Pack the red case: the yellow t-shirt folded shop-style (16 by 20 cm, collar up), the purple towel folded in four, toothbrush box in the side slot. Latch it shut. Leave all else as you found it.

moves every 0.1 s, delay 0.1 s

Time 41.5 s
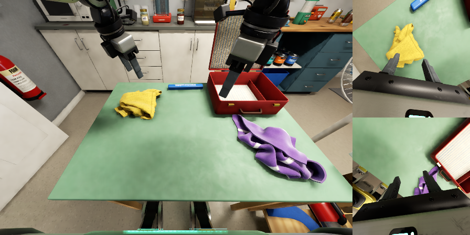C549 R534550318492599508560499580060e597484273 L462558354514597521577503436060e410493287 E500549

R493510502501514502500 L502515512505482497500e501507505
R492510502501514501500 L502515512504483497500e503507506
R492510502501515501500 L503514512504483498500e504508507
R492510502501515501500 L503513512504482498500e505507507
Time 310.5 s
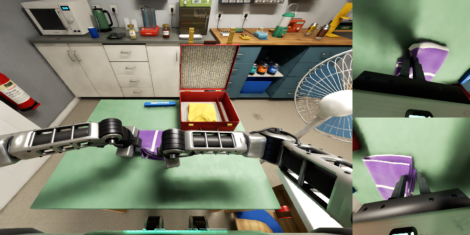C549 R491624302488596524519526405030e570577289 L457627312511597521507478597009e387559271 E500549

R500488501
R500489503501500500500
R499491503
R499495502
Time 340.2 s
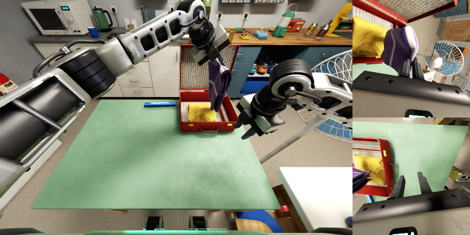C549 R556588308500600510528509404034e618548269 L545555364563573526575434500007e455532306 E500549

L501500501
hold
hold
hold
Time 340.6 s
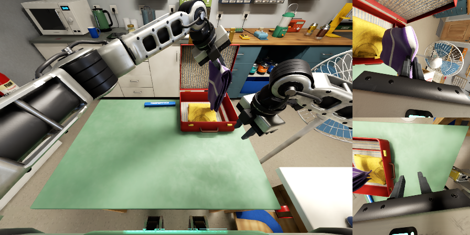C549 R556588308500600510528509404034e618548269 L545555364563573526575434500007e455532306 E500549

hold
hold
hold
hold
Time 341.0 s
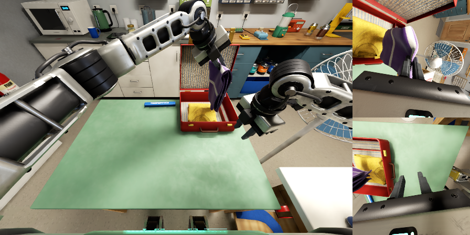C549 R556588308500600510528509404034e618548269 L545555364563573526575434500007e455532306 E500549

hold
hold
hold
hold
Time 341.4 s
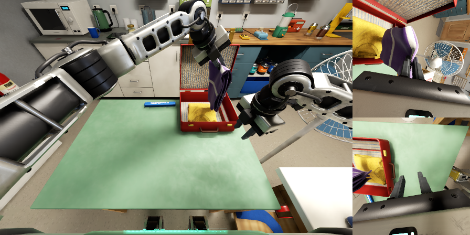C549 R556588308500600510528509404034e618548269 L545555364563573526575434500007e455532306 E500549

hold
hold
hold
hold
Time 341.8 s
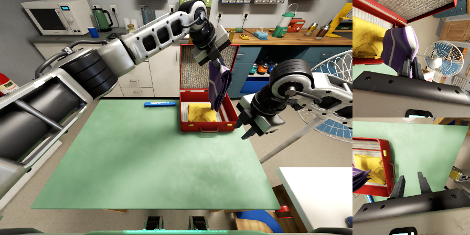C549 R556588308500600510528509404034e618548269 L545555364563573526575434500007e455532306 E500549

hold
hold
hold
hold
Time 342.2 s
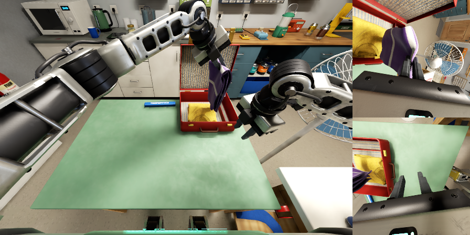C549 R556588308500600510528509404034e618548269 L545555364563573526575434500007e455532306 E500549

hold
hold
hold
hold
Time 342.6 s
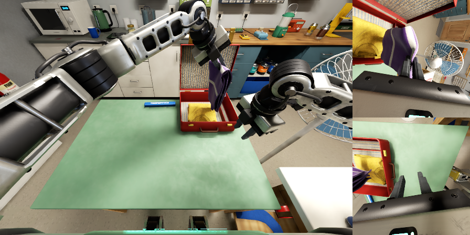C549 R556588308500600510528509404034e618548269 L545555364563573526575434500007e455532306 E500549

hold
hold
hold
hold
hold
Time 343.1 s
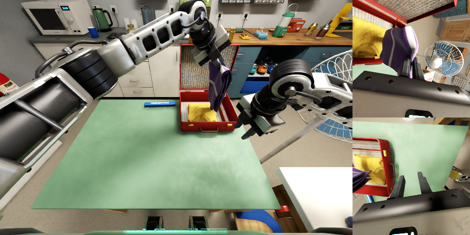C549 R556588308500600510528509404034e618548269 L545555364563573526575434500007e455532306 E500549

hold
hold
L503501500500500498500
L507502500
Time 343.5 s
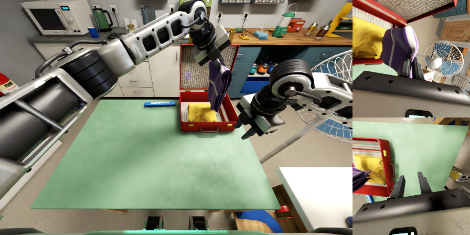C549 R556588308500600510528509404034e618548269 L545555364564572526575434500007e455532306 E500549

L511503500500500497500
L513505501500500496500
L513507501501500495500
L514508501501500495500
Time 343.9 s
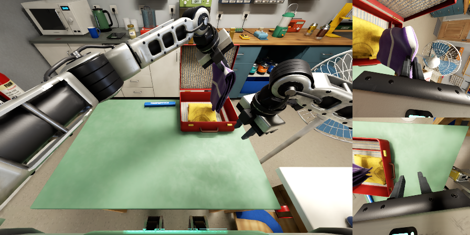C549 R556588308500600510528509404034e618548269 L550558364568569526572430500007e458535306 E500549

L514509501501500495500
L512509501501500495500
L510510501501500496500
L509513501500500497500
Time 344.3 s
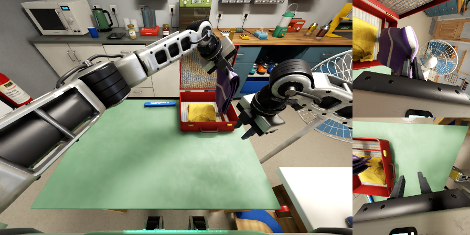C549 R556588308500600510528509404034e618548269 L556562365572564527567426499007e462538305 E500549

L508514500500500497500
L507515500
L504515501501501499500
L501515500
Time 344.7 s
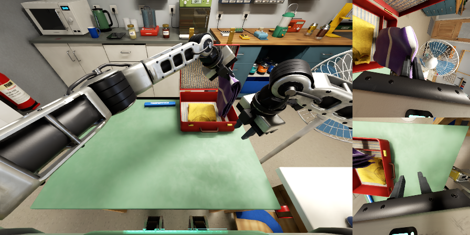C549 R556588308500600510528509404034e618548269 L559569365573563527565424498007e464542303 E500549

L497515500500501500500
L493514501500502501500
L490514501499502502500
L488514500499502502500
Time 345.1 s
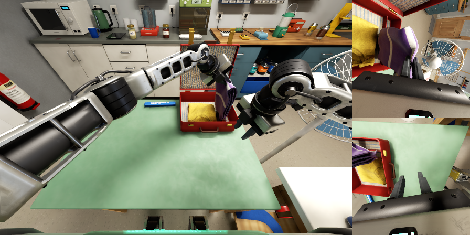C549 R556588308500600510528509404034e618548269 L556575365573564525567426497007e463545303 E500549

L488513500500502503500
L489513500500503503500
L488512500500503504500
L487512501499502504500
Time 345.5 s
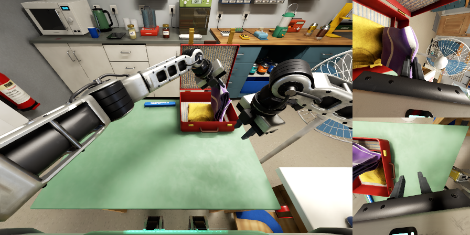C549 R556588308500600510528509404034e618548269 L551581365570568522570429495007e460547303 E500549

L487511500499502504500
L487512500500502505500
L487512500500502505500
L487512501500502505500
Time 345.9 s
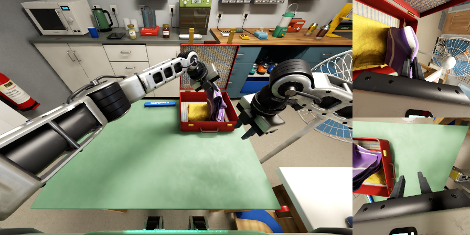C549 R556588308500600510528509404034e618548269 L545586365566573519575434493007e458548304 E500549

L487512501500502505500
L487512500500502505500
L487512500500502505500
L487511500500502505500
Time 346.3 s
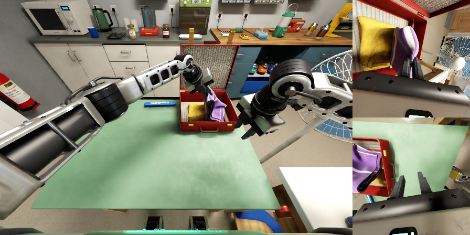C549 R556588308500600510528509404034e618548269 L540591366561577517579439491007e456549304 E500549

L488511500500501505500
L490510500500501504500
L492508500499501503500
L494505500500501503500
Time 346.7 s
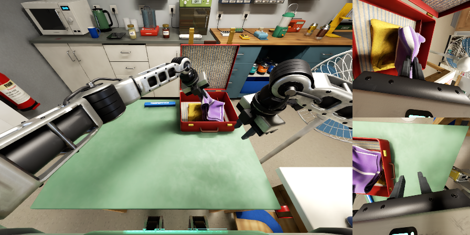C549 R556588308500600510528509404034e618548269 L535596366557581516582444490007e455549304 E500549

L497502500
L499500500500500501500
hold
L500500500
hold
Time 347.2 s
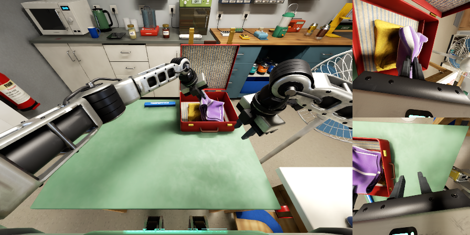C549 R556588308500600510528509404034e618548269 L534596366556581516583445490007e455549304 E500549

hold
L498502500500500501500
L495505500500500503500
L492507500500500504500
L490509501500500505500
L489511501500500507500
